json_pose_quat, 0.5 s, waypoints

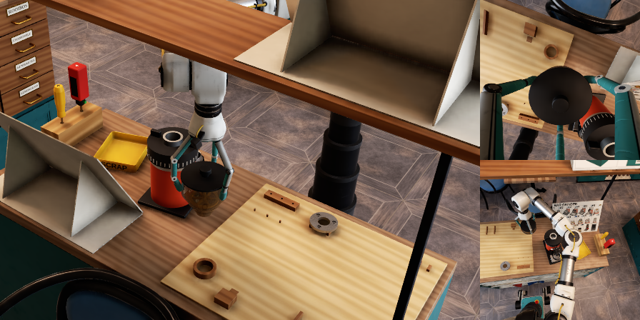R 643 -78 1036, 0 0 -100, -19 -98 0, 104, tips 0 -58 199, 51 30 200, -50 30 200. Base. Camera 1653 625 1991, -70 -42 -58, -55 83 6
{"arm": {"position": [0.643, -0.078, 1.036], "rotation": [0.002, 0.995, -0.098, -0.002], "gripper": 0.104, "thumb": [0.000, -0.058, 0.199], "index": [0.051, 0.030, 0.200], "middle": [-0.050, 0.030, 0.200]}, "base": [0.000, 0.000, 0.000]}

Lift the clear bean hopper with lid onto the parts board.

{"arm": {"position": [0.662, -0.043, 0.975], "rotation": [-0.002, 0.998, -0.062, 0.002], "gripper": 0.089, "thumb": [0.000, -0.033, 0.197], "index": [0.019, 0.009, 0.195], "middle": [-0.019, 0.010, 0.196]}}
